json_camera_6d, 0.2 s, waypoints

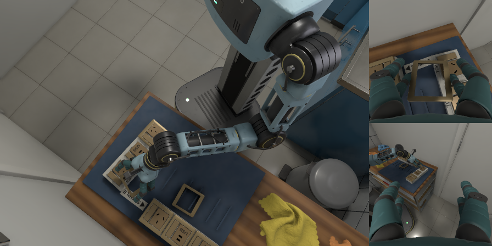R -250 -426 718, -9 97 23, -100 -8 -5, 112, tips 19 -66 131, 19 66 131, -19 66 131, -19 -66 131. L -169 187 867, -55 55 63, -56 -80 22, 98, tips 19 57 131, 19 -57 131, -19 -48 133, -19 48 133. Base. Camera 987, 2 -27 -96
{"right": {"position": [-0.250, -0.426, 0.718], "rotation": [0.028, 0.234, -0.972, -0.995, -0.084, -0.049], "gripper": 0.112, "thumb": [0.019, -0.066, 0.131], "index": [0.019, 0.066, 0.131], "middle": [-0.019, 0.066, 0.131], "ring": [-0.019, -0.066, 0.131]}, "left": {"position": [-0.169, 0.187, 0.867], "rotation": [-0.622, 0.228, -0.749, -0.556, -0.802, 0.219], "gripper": 0.098, "thumb": [0.019, 0.057, 0.131], "index": [0.019, -0.057, 0.131], "middle": [-0.019, -0.048, 0.133], "ring": [-0.019, 0.048, 0.133]}, "base": [0.000, 0.000, 0.000]}

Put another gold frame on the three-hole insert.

{"right": {"position": [-0.250, -0.426, 0.718], "rotation": [0.029, 0.233, -0.972, -0.995, -0.084, -0.050], "gripper": 0.112, "thumb": [0.019, -0.066, 0.131], "index": [0.019, 0.066, 0.131], "middle": [-0.019, 0.066, 0.131], "ring": [-0.019, -0.066, 0.131]}, "left": {"position": [-0.203, 0.172, 0.876], "rotation": [-0.467, 0.236, -0.852, -0.688, -0.702, 0.183], "gripper": 0.099, "thumb": [0.019, 0.058, 0.131], "index": [0.019, -0.057, 0.131], "middle": [-0.019, -0.034, 0.134], "ring": [-0.019, 0.034, 0.134]}, "base": [0.000, 0.000, 0.000]}
